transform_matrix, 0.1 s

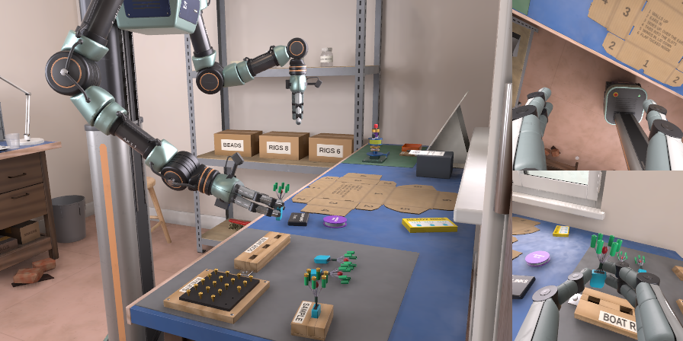R 356 -336 88, 93 -20 -31, -14 -97 20, 14, tips 0 -16 145, 12 14 146, -12 17 147. L 420 313 209, 0 0 -100, 0 -100 0, 126, tips 0 75 145, 12 -74 147, -12 -74 147. Base. Camera 383 -1301 389, -7 97 -22, 100 6 -3
right matrix: 0.340 -0.142 0.930 0.356 0.140 -0.970 -0.199 -0.336 0.930 0.198 -0.310 0.088; gripper: 0.014; thumb: 0.000 -0.016 0.145; index: 0.012 0.014 0.146; middle: -0.012 0.017 0.147
left matrix: 1.000 0.000 -0.002 0.420 0.000 -1.000 -0.001 0.313 -0.002 0.001 -1.000 0.209; gripper: 0.126; thumb: 0.000 0.075 0.145; index: 0.012 -0.074 0.147; middle: -0.012 -0.074 0.147
base: 0.000 0.000 0.000

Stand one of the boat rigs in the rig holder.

right matrix: 0.301 -0.287 0.909 0.354 0.110 -0.937 -0.332 -0.334 0.947 0.200 -0.250 0.073; gripper: 0.000; thumb: 0.000 -0.010 0.143; index: 0.012 0.011 0.145; middle: -0.012 0.009 0.144
left matrix: 1.000 0.000 -0.001 0.420 0.000 -1.000 -0.001 0.313 -0.001 0.001 -1.000 0.209
